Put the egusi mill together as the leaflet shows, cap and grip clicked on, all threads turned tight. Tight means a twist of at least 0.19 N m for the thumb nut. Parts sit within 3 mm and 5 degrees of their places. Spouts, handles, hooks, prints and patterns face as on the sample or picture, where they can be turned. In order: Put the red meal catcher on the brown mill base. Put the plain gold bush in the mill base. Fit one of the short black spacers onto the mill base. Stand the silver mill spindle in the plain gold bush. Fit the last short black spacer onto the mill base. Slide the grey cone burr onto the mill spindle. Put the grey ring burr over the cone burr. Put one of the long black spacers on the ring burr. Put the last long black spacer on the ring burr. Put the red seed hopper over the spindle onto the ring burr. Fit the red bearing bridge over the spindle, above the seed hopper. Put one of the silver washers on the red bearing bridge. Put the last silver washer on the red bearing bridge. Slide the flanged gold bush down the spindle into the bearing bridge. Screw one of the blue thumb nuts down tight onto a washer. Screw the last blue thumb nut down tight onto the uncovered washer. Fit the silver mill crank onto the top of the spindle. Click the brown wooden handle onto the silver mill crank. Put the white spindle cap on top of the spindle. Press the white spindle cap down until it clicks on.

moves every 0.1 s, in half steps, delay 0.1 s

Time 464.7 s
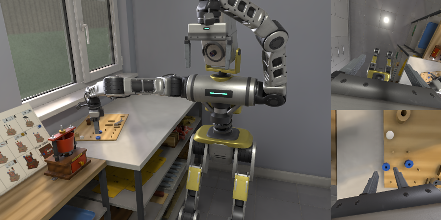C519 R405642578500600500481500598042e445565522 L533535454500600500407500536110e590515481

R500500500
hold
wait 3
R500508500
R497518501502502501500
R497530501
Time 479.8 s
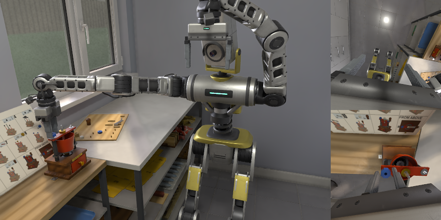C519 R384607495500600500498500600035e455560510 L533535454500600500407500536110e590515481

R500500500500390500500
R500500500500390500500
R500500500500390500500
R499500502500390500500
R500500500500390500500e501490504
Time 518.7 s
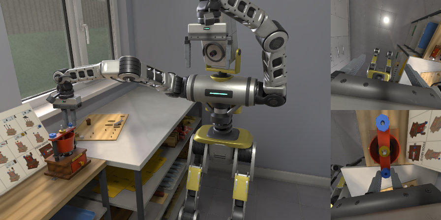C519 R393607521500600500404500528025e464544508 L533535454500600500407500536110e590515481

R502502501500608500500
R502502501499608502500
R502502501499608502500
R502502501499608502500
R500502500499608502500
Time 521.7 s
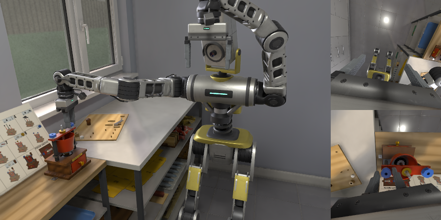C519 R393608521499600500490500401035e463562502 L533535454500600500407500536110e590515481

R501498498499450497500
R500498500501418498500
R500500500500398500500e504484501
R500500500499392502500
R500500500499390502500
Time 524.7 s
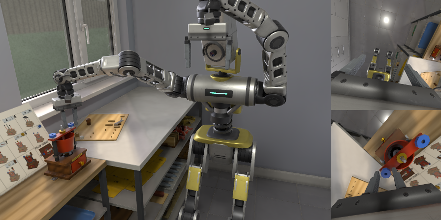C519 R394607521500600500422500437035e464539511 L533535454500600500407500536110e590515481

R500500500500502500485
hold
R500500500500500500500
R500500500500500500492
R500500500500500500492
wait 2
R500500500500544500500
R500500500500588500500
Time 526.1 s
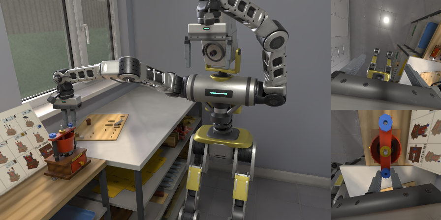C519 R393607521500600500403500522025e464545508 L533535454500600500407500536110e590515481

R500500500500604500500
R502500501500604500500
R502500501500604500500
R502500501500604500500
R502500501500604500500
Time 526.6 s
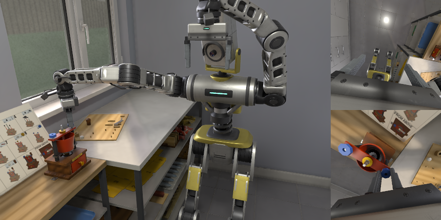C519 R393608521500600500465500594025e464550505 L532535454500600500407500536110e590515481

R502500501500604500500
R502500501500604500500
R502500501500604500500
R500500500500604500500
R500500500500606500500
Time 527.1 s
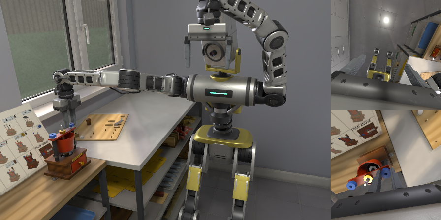C519 R393608521500600500566500575025e463555503 L533535454500600500407500536110e590515481

R501500498500606500500
R501500498500604500500
R501500498500604500500
R500500500500604500500
R500500500500604500500
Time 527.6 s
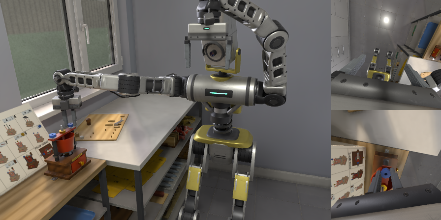C519 R394608521500600500600500496025e463558502 L533535454500600500407500536110e590515481

R500500500500604500500
R500500500500604500500
R500500500500604500500
R500500500500604500500
R500500500500604500500
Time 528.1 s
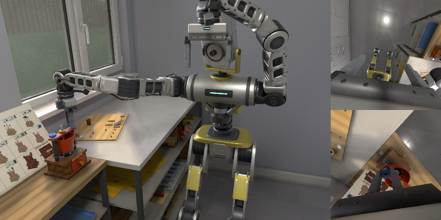C519 R394608521500600500544500410025e463561502 L533535454500600500407500536110e590515481

R500500500500598500500
R500500500500562500500
hold
hold
R500500500500500500500
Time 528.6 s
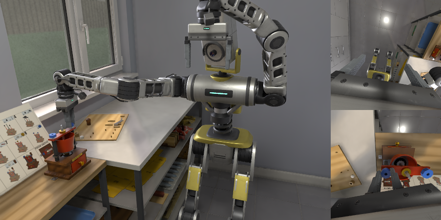C519 R394608521500600500489500401025e462562502 L533535454500600500407500536110e590515481

R500500500500500500510
hold
hold
hold
R500500500500492500500
R500500500500456500500
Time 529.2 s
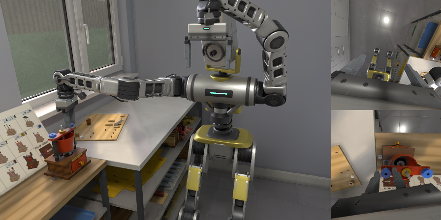C519 R394608521500600500490500401035e462562502 L533535454500600500407500536110e590515481

R500500500500418500500
R500500500500400500500
R500500500500396500500e501486503
R500500500500396500500
R500498500500396500500
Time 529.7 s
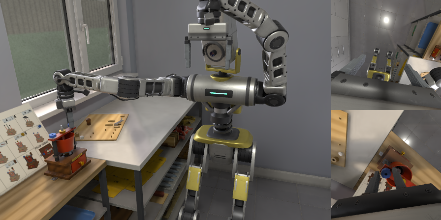C519 R394608521500600500565500424035e463560502 L533535454500600500407500536110e590515481

R500500500500396500500
R500500500500396500500
R500500500500396500500
R500500500500396500500
R500500500500396500500
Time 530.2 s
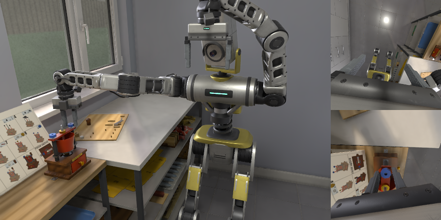C519 R394608521500600500600500501035e463558503 L533535454500600500407500536110e590515481

R500500500499396502500
R500500500499396502500
R501500498500396500500
R500500500500396500500e502480507
R500500500500396500500
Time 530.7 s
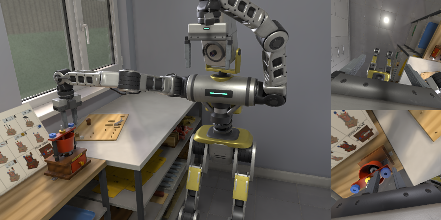C519 R394608521500600500546500589035e464553504 L533535454500600500407500536110e590515481

R500500500500396500500
R500500500500396500500
R500500500500396500500
R500500500500396500500
R500500500500396500500
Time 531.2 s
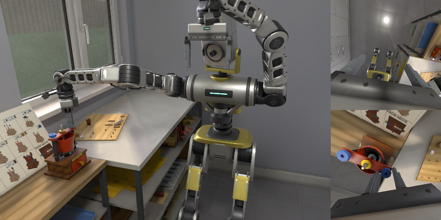C519 R394608521500600500461500592035e464550505 L533535454500600500407500536110e590515481

R499500502499396502500
R499500502499396502500
R500498500500396500500
R500500500500396500500
R500500500500396500500
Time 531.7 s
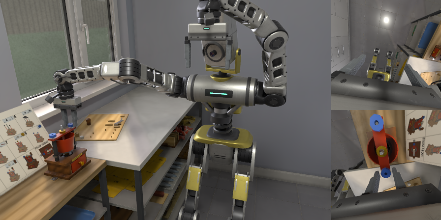C519 R394608521500600500400500508035e464544508 L533535454500600500407500536110e590515481

R500500500500396500500
R500500500500402500500
R500500500500440500500
R500500500500478500500
hold
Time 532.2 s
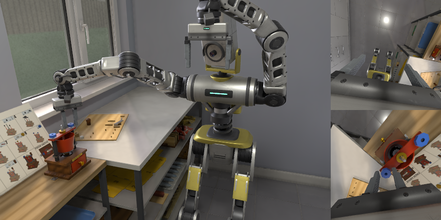C519 R394608521500600500421500438035e464540511 L533535454500600500407500536110e590515481

R501500498500502500485
R500500500500502500500
hold
R500500500500500500492
R500500500500508500492
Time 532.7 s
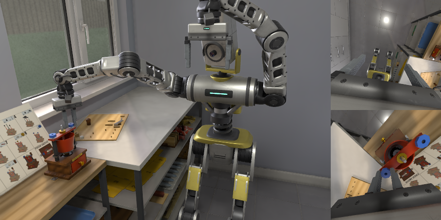C519 R394608521500600500422500437025e464540511 L533535454500600500407500536110e590515481

R500500500500544500500
R500500500500582500500
R500500500500600500500
R500500500500604500500
R500500500500604500500
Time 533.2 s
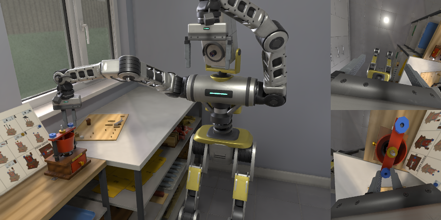C519 R394608521500600500400500493025e464543509 L533535454500600500407500536110e590515481

R500500500500604500500
R500500500500604500500
R500500500500604500500
R500500500500604500500
R500500500500604500500
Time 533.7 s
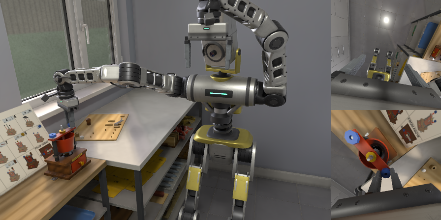C519 R394608521500600500447500585025e464550505 L533535454500600500407500536110e590515481

R500500500500604500500
R500500500500604500500
R500500500498604499500
R500500500498604499500
R500500500500604500500
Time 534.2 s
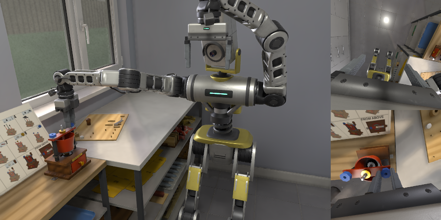C519 R394608521500600500541500591025e464554503 L533535454500600500407500536110e590515481

R500500500498606499500
R500500500498606499500
R500500500500604500500
R500500500500604500500
R500500500500604500500
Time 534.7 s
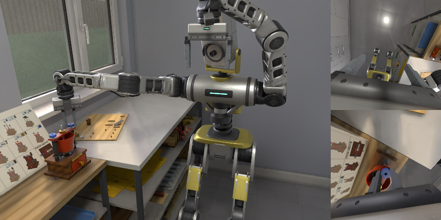C519 R394608521500600500597500526025e463557503 L533535454500600500407500536110e590515481

R500500500500604500500
R500500500500604500500
R500500500500604500500
R500500500500604500500
R500500500500604500500
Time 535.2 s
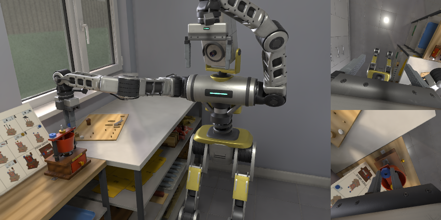C519 R394608521500600500575500434025e463560502 L533535454500600500407500536110e590515481

R500500500500606500500
R500500500500606500500
R500500500500596500500
R500500500500560500500
R500500500500522500500
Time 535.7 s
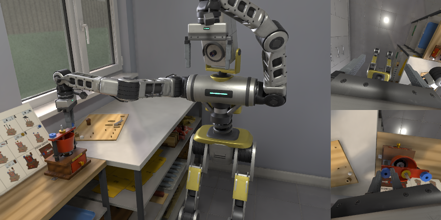C519 R394608521500600500494500400025e462563502 L533535454500600500407500536110e590515481

hold
hold
R500500500500500500510
hold
hold
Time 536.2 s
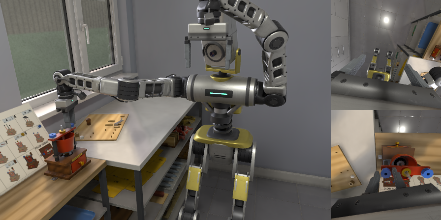C519 R394608521500600500489500401035e462563502 L533535454500600500407500536110e590515481

hold
R500500500500476500500
R500500500500434500500
R500500500500406500500e506486500
R500500500500398500500
R500500500500396500500
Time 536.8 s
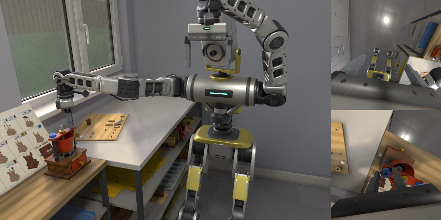C519 R394608521500600500540500408035e462561502 L533535454500600500407500536110e590515481

R500500500500396500500
R501500498500396500500
R500500500499396502500
R500500500499396502500
R500500500500396500500
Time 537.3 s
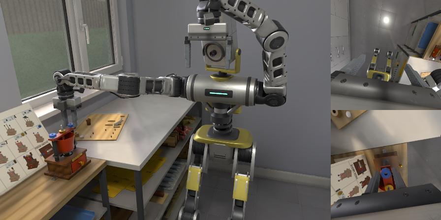C519 R393608521500600500598500482035e463559502 L533535454500600500407500536110e590515481

R500498500500396500500
R500500500500396500500
R500500500500396500500
R500500500500396500500
R500500500500396500500
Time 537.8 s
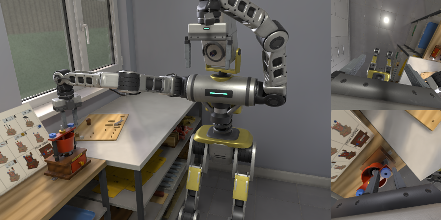C519 R394608521500600500570500571035e463556503 L533535454500600500407500536110e590515481

R500500500499396502500
R500500500499396502500
R500500500500396500500e502480507
R500500500502394501500
R500498500500396500500
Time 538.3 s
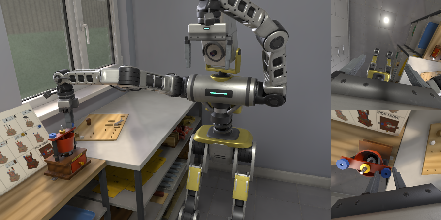C519 R393608521500600500469500595035e464551505 L533535454500600500407500536110e590515481

R500500500500396500500
R500500500500396500500
R500500500500396500500
R500500500500396500500
R500500500500396500500
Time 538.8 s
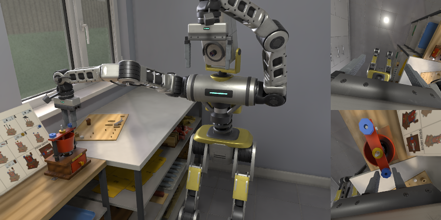C519 R393608521500600500404500528035e464546507 L533535454500600500407500536110e590515481

R502500501500396500500
R499500502500396500500
R500500500500396500500
R500500500500420500500
R500500500500462500500
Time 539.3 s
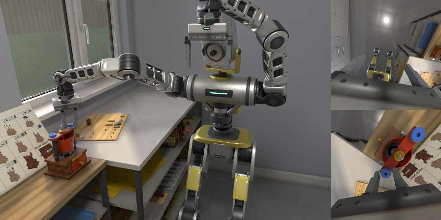C519 R394608521500600500419500441035e464541510 L533535454500600500407500536110e590515481

R500500500500490500500
hold
R500500500500500500485
hold
hold
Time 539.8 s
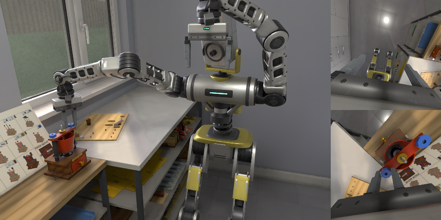C519 R394608521500600500422500437025e464541510 L533535454500600500407500536110e590515481

R500500500500502500492
R500500500500524500500
R500500500500566500500
R500500500500594500500
R500500500500602500500
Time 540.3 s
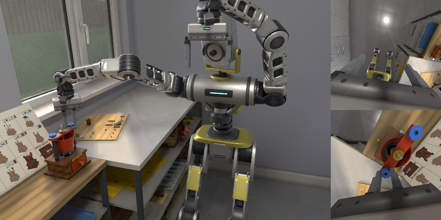C519 R394608521500600500403500474025e464543508 L533535454500600500407500536110e590515481

R500500500500604500500
R500500500500604500500
R500500500500604500500
R500500500500604500500
R500500500500604500500
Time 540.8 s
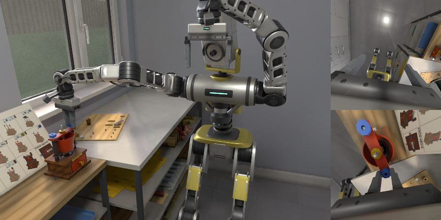C519 R393608521500600500419500558025e464548506 L533535454500600500407500536110e590515481

R500500500500604500500
R500500500500604500500
R500500500500604500500
R500500500500604500500
R500500500500604500500
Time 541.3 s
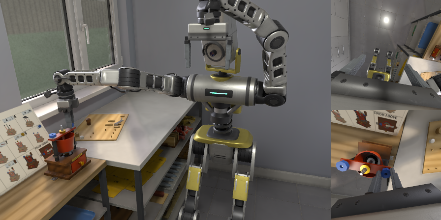C519 R393608521500600500513500599025e464553504 L533535454500600500407500536110e590515481

R500500500500604500500
R500500500500606500500
R500500500500606500500
R500500500500604500500
R500500500500604500500
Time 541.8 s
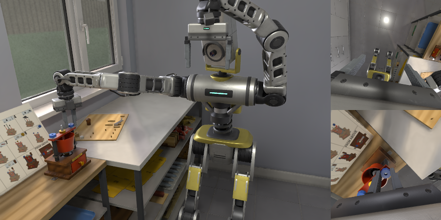C519 R394608521500600500590500544025e463557503 L533535454500600500407500536110e590515481

R500500500500604500500
R500500500500604500500
R500500500500604500500
R500500500500604500500
R500500500500604500500
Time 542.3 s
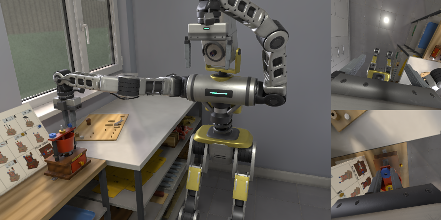C519 R394608521500600500587500450025e463560502 L533535454500600500407500536110e590515481

R500500500500604500500
R500500500500604500500
R500500500500606500500
R500500500500606500500
R500500500500580500500
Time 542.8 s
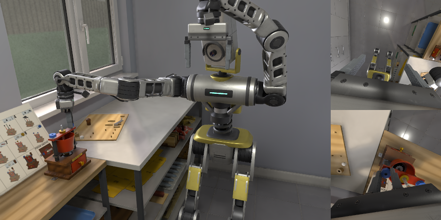C519 R394608521500600500516500401025e463562502 L533535454500600500407500536110e590515481

R500500500500538500500
hold
R500500500500502500500
hold
hold
R500500500500500500510
